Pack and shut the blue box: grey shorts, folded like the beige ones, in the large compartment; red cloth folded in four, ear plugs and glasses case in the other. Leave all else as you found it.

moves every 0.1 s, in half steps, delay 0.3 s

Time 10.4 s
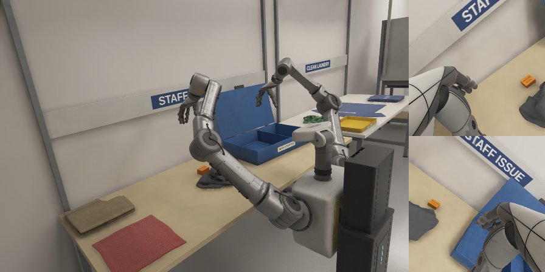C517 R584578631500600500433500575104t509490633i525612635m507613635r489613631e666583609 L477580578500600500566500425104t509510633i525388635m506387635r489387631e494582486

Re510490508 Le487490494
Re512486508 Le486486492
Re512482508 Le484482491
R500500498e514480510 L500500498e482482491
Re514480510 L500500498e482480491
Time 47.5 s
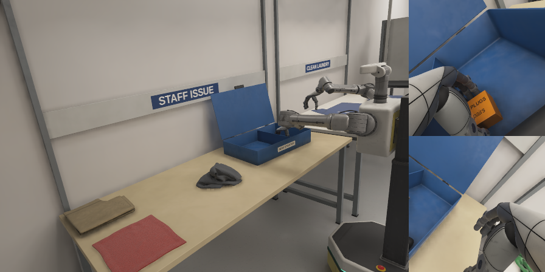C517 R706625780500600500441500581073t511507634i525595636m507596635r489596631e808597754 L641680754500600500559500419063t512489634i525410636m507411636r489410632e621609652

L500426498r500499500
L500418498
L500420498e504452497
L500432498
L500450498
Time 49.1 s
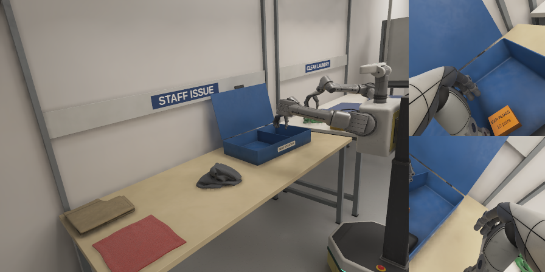C517 R707623776500600500438500579072t511507634i525595636m506595636r489595631e810596753 L639648750500600500557500418062t512488634i525410636m507410636r489409632e617588646

R506478462500488498500t500505500i500495500m500498500r500499500 L480446430498506500500
R504478463500490500500t500497500i500499500m500499500r500499500 L482448428500506500500
R504480463500490500500t500498500m500499500r500498500 L483450426498506498500
R504480463498490500500r500499500 L482454422498504498500
R504480465498490500500i500499500m500499500r500499500 L482456422498504500500r500501500
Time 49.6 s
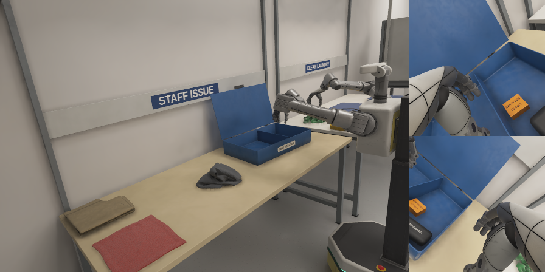C517 R709617766500600500430500572065t512511634i525593635m507593635r489594631e813592751 L634632733499600501553501415062t512488634i525410636m507410636r489409632e609577629

R502482465500492500500i500499500r500499500 L482458420498506500500e487472423
R500482465500492500500t500501500m500499500 L484456420498506498500m500501500
R500480465500492500500t500504500i500498500r500499500 L483458416498506498500
R502480467500490500500t500501500i500499500m500499500r500499500 L483462414498506498500t500499500
R501484469500490498500t500503500i500498500m500499500r500499500 L483464412500506500500i500501500
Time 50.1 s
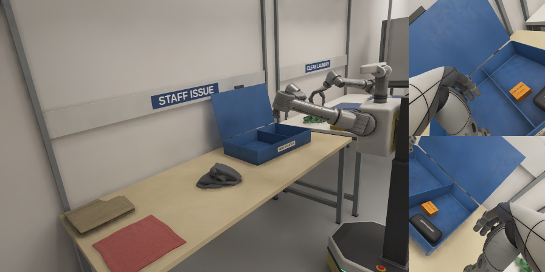C517 R710612757500600500424500565066t512510634i525591636m506592635r489593631e815589750 L629620714499600501549501413062t512488634i525410636m507410636r489410632e604570609

R501484469500490498500t500501500i500499500m500499500r500498500 L485466411500506500500
R499484470500492500500t500501500m500499500 L484470409498506498500
R501484471498492500500m500498500 L484472407498504498500r500501500
R499486472498490500500m500499500 L486474405498504500500
R500486474500490500500i500499500m500499500r500499500 L486480405498506500500
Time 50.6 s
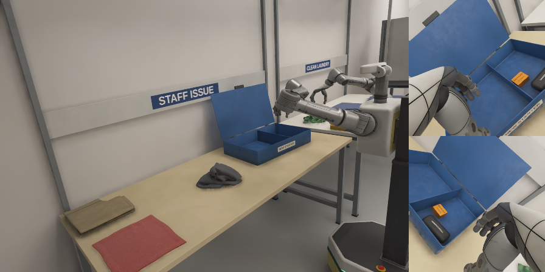C517 R710608749500600500419500558061t512513634i525590636m506591635r489591631e814587750 L625610691499600501544501410061t512488634i525411636m507411636r489410632e602567584

R499490480 L488486421
R498492486500496500500 L492490443498504498500
R499496494 L497494470
R502498498
hold
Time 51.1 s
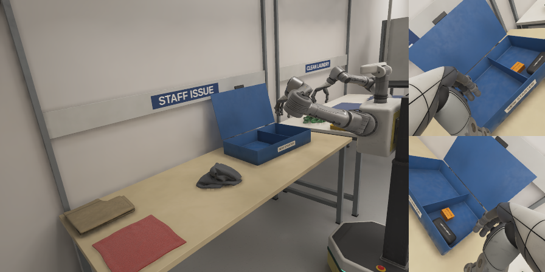C517 R710605743500600500415500553060t512513634i525589636m506589635r489590631e813585750 L622605670499600501541501409061t512488634i525411636m507411636r489411632e606567559

L502498498
hold
hold
hold
hold
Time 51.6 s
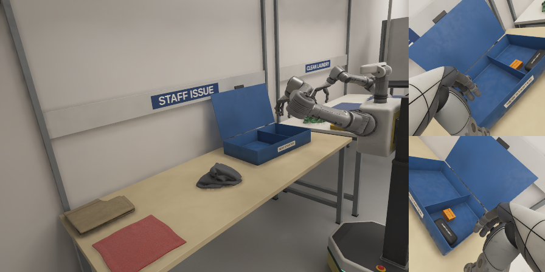C517 R710604742500600500414500551060t512513634i525589636m506589635r489589631e813585750 L621604664500600500539500408061t512488634i525411636m507411636r489411632e608568555

hold
B500501500
B500503500
R501498496 B499507500
R501498496 B499511500
B498515500
B498518500
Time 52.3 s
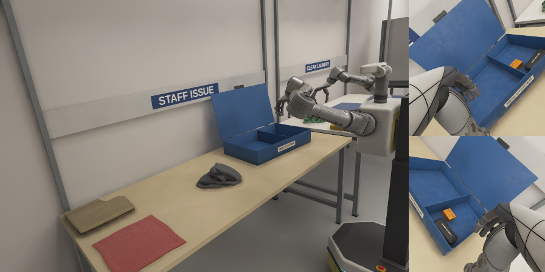C517 R709604741500600500414500551060t512513634i525589636m506589635r489589631e812585750 L621604664500600500539500408061t512488634i525411636m507411636r489411632e607568555

B498522500
B498526500
B497530500
B496533500
B496537500
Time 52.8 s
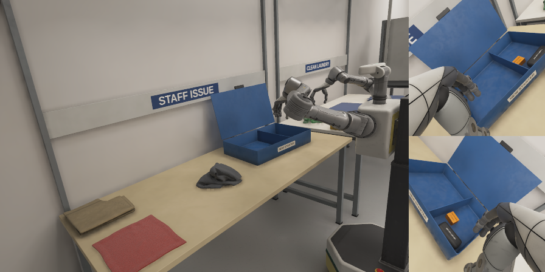C517 R705604736500600500414500551060t512513634i525589636m506589635r489589631e807585743 L616604659500600500539500408061t512488634i525411636m507411636r489411632e602568548

B496540500
B496543500
B495546501
L500500498 B495549501
B495552500
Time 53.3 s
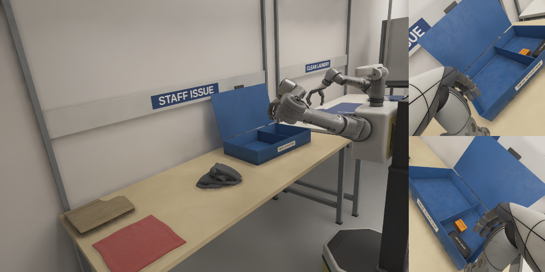C517 R691604722500600500414500551060t512513634i525589636m506589635r489589631e795585730 L603604644500600500539500408061t512488634i525411636m507411636r489411632e589568535

B494555500
B494558500
B494561500
B494563500
B493565501
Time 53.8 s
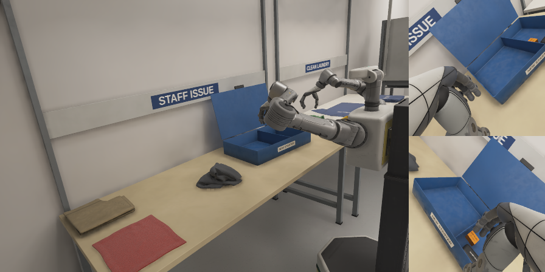C517 R673604702500600500414500551060t512513634i525589636m506589635r489589631e776585710 L584604625500600500539500408061t512488634i525411636m507411636r489411632e571568515

B493567501
B493569500
B493570500
B492572500
B492573500
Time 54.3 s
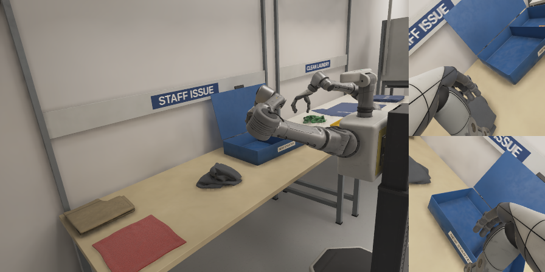C517 R650604677500600500414500551060t512513634i525589636m506589635r489589631e753585686 L561604600500600500540500408061t512488634i525411636m507411636r489411632e548568490

B492575500
B492575501
B492577501
B492577500
B492578500
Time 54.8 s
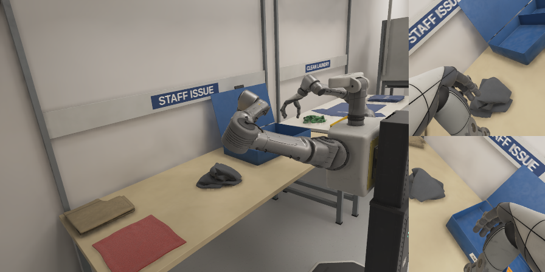C517 R624604649500600500414500551060t512513634i525589636m506589635r489589631e727585657 L535604571500600500540500408061t512488634i525411636m507411636r489411632e522568462

B492578501
B492578501
B492578500
B492577500
B492577500
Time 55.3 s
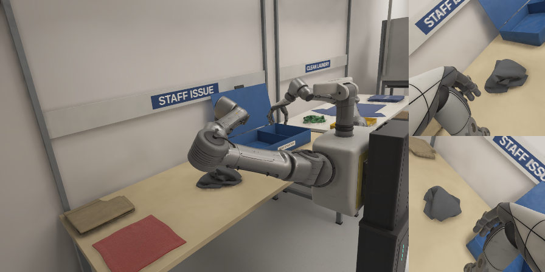C517 R595604618500600500414500551060t512513634i525589636m506589635r489589631e698585627 L507604540500600500540500408061t512488634i525411636m507411636r489411632e494568431

B492576500
B493575500
B493574501
B492573501
B492572500
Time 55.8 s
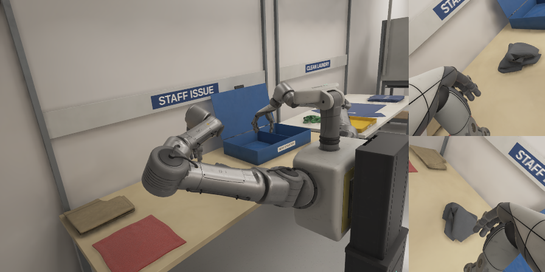C517 R567604588500600500414500551060t512513634i525589636m506589635r489589631e671585597 L479604510500600500540500408061t512488634i525411636m507411636r489411632e466568401

B493570500
B493568500
B493567501
B494565500
B494562500
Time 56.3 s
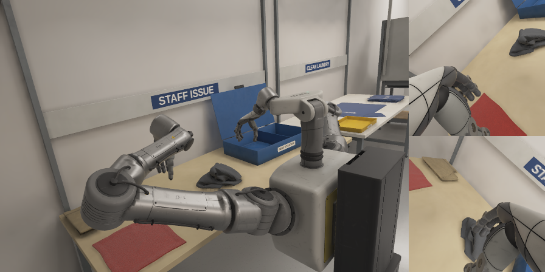C517 R541604559500600500414500551060t512513634i525589636m506589635r489589631e644585568 L453604481500600500540500408061t512488634i525411636m507411636r489411632e440568372

B494559500
B494557501
B494555500
B494552500
B495548500
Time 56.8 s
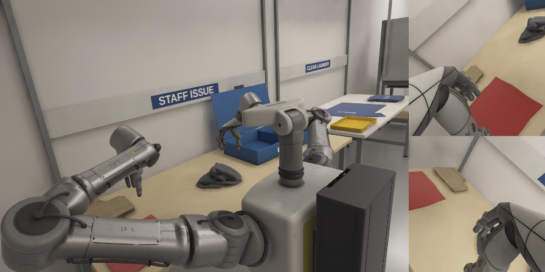C517 R517604534500600500414500551060t512513634i525589636m506589635r489589631e621585543 L429605456500600500540500408061t512488634i525411636m507411636r489411632e417568347

B496545501
B496543500
B496540500
B496536500
B496532500
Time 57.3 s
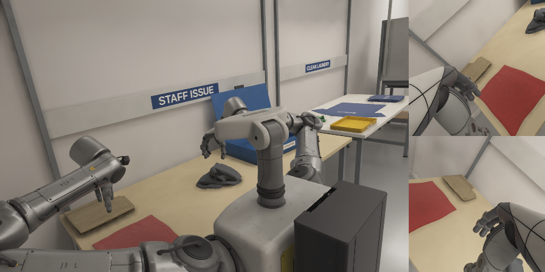C517 R499604514500600500414500551060t512513634i525589636m506589635r489589631e602585523 L411604436500600500540500408061t512488634i525411636m507411636r489411632e399568327

B497528500
B498525500
B498522500
B498518500
B498514500
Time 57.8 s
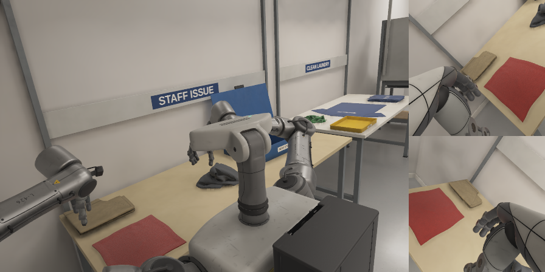C517 R487604500500600500414500551060t512513634i525589636m506589635r489589631e590585510 L398604422500600500540500408061t512488634i525411636m507411636r489411632e386568313

B499510500
B499506500
hold
hold
hold
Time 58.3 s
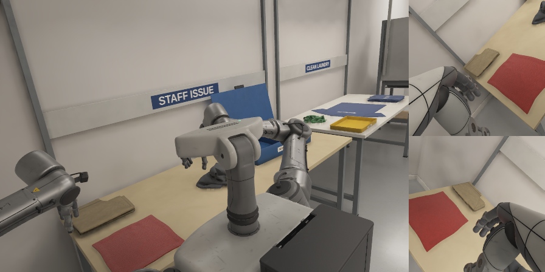C517 R480604493500600500414500551060t512513634i525589636m506589635r489589631e584585503 L392604415500600500540500408061t512488634i525411636m507411636r489411632e380568306

hold
hold
R487508504500502500500 L496508515500498500500t500499500i500501500m500501500r500501500
R470518513500504500500t500505500i500497500m500499500r500498500 L492518534500496500500t500495500i499502500m500502500r500502500
R450532527500506500500t500501500i500499500r500499500 L486532557500494500500t500499500i500501499r500501500
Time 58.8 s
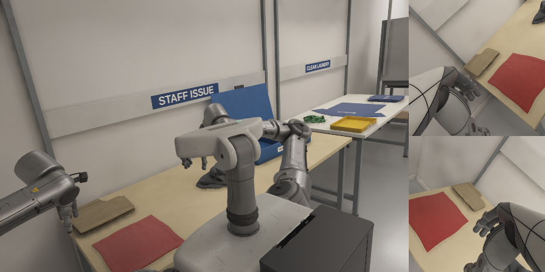C517 R480604493500600500414500551060t512513634i525589636m506589635r489589631e584585502 L392604415500600500540500408061t512488634i525411636m507411636r489411632e380568306

R437542533500508500500t500504500i500498500m500499500r500498500 L480542570500492500500t500497500i500501500r500502500
R433546534500510500500t500510499i500494500m500496500 L478548575502492500500t500493499i500504499m500503499
R434548532502510502500t500502500i500498500m500497500r500497500 L480548574502492502500t500500501i500501500m500501500r500502500
R436548531502510502500t500502500i500498500r500498500 L482548572502490502500t500496500i500503500m500502500
R439550533502510502500t499497500m500498500r500498500 L482550572502490502500t500501500r500502500e487520577
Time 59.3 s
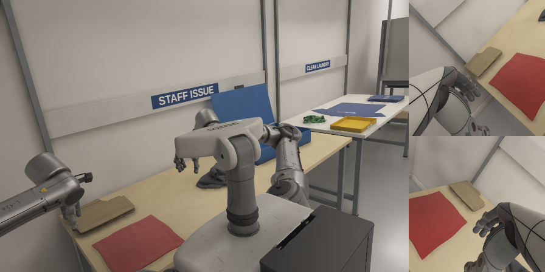C517 R473609497500600500416500554056t513515634i525587636m506588635r489588631e573590507 L390609424500600499543499410057t513485634i525413635m507412636r489412632e376570317

R437552533502510502500 L480550572502492502500t500497500e489526577
R437552533502508502500t500499500i500499500r500498500 L480552572502492502500t500493499i500504499m500503499r500503500e491532577
R439554533502508502500t500502500i500498500 L480554570502490500500t500501500i499500500m500501500
R441554533500510502500t500507500i500496500m500499500r500497500 L481554568502490500500t500497500i500503500m500502500r500502500
R441556533500510502500t500500501i500499500m500500501 L481554566502492502500t500502500i500500501m500502500
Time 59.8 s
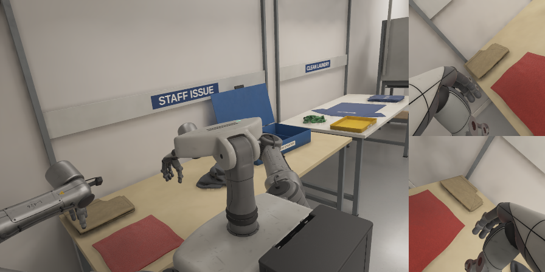C517 R453624507501600500421501562049t513519634i525583636m506584635r489585631e557600511 L383624446500600499551499414050t513481634i525416635m507415635r489415632e371575337

R441556533502510502500t500505499i500496499m500497499r500498500 L481556566502492502500m500501500r500502500
R443556532502508502500t500499500i500500499m500497500 L481558566502492502500t500499500i500501500
R443558534502508502500i500499500m500498500r500499500 L481560566502492502500t500499500m500501500r500502500e510538569
R445560534502508502500m500499500 L481558564502492502500i500502500m500501500
R447562532502508502500t500500501m500499500r500498500e449530488 L480560562502492502500t500494500i500504500m500502500r500501500
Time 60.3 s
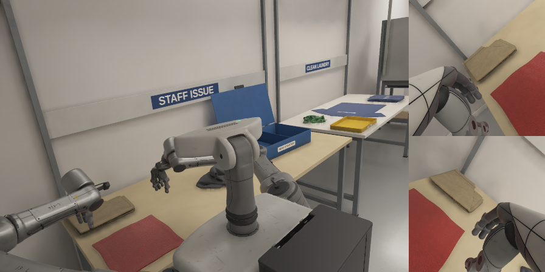C517 R437639517501600499427501568044t514522634i525580635m506583635r489582631e542610511 L377639465501600499558499418045t514479634i525418636m507418635r489418632e370585356

R447564532500508502500t500503500i500499500 L480564560502492502500t500500501i500501500m500502500
R449562531501508504500t501509499i500497500m500497500 L480562558502492502500t500497500i500502500r500501500
R460552525503506504500t500500499i500499500m500499500 L484552547502494502500t500502500i500499500m500502500
R472538517502504502500t500498500 L489538532502496502500
R487516508i500501500 L496518515
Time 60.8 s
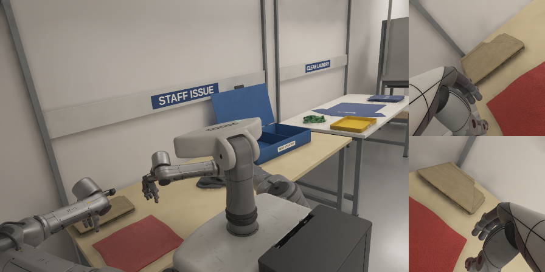C517 R422656526501600499432502573041t514522635i525579635m506580635r489580631e528618508 L372656482501600499563499423038t514475634i525422635m507420635r489420632e374595373

hold
hold
R502498498
hold
hold
